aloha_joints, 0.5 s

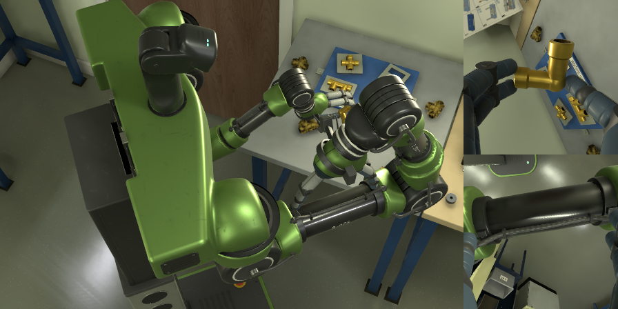R joints -3 76 130 -2 114 2, 271 -207 1519, 0 0 -100, 100 0 0, 126, tips 0 -75 146, 12 74 147, -12 74 147. L joints -3 -6 134 -5 -110 -5, 524 211 1092, 84 -1 -54, -54 13 -83, 46, tips 0 32 145, 12 -31 147, -12 -31 147. Torso joints 729. Base. Camera -28 -664 2531, 13 50 -85, 94 -33 -5
[-0.056, -0.105, 2.332, -0.096, -1.924, -0.088, 0.37, 0.000, 0.032, 0.145, 0.012, -0.031, 0.147, -0.012, -0.031, 0.147, -0.055, 1.329, 2.262, -0.039, 1.994, 0.026, 1.00, 0.000, -0.075, 0.146, 0.012, 0.074, 0.147, -0.012, 0.074, 0.147, 0.729, 0.000, 0.000, 0.000]

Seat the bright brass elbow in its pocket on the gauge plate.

[-0.084, 0.125, 2.042, -0.687, -1.727, -0.943, 0.25, 0.000, 0.022, 0.143, 0.012, -0.023, 0.146, -0.012, -0.023, 0.146, -0.055, 1.330, 2.264, -0.039, 1.992, 0.026, 1.00, 0.000, -0.075, 0.146, 0.012, 0.074, 0.147, -0.012, 0.074, 0.147, 0.729, 0.000, 0.000, -0.001]
